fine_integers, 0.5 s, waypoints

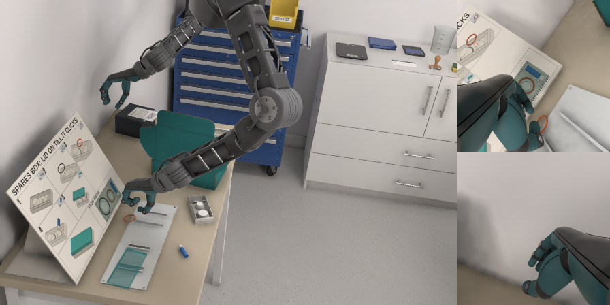R 315 -144 189, 30 23 -93, 91 -37 20, 26, tips 15 27 125, 21 67 125, 4 67 125, -13 68 121. L 265 254 34, 26 8 -96, -75 64 -16, 6, tips 17 -32 106, 18 -62 108, 6 -43 74, -10 -40 66. Base. Camera 333 1517 1017, -22 -83 -52, -97 21 9
31452,-14376,18870,-25155,-17570,-6023,2570,1533,2665,12472,2085,6723,12549,368,6747,12544,-1250,6774,12149,26494,25385,3366,-12213,25920,-645,596,1727,-3189,10624,1811,-6229,10759,634,-4341,7392,-985,-4003,6606,0,0,0

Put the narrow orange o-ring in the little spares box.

31501,-14349,18880,-25156,-17573,-6036,2588,1522,2673,12471,2109,6698,12550,416,6742,12547,-1252,6726,12150,26126,25387,2914,-19938,22917,-951,636,1731,-3162,10614,1810,-6218,10750,632,-4350,7412,-987,-4002,6617,4,-1,-2
